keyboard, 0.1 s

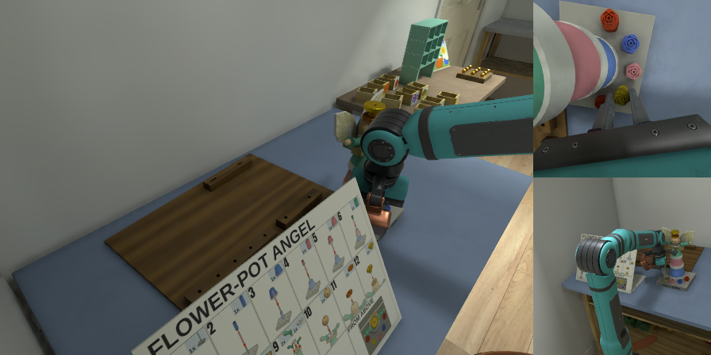R 237 519 578, 6 99 15, 93 0 -36, 24. Base. Camera 586, 0 58 81, 100 -1 0

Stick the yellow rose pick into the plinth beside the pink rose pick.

> f3 x6
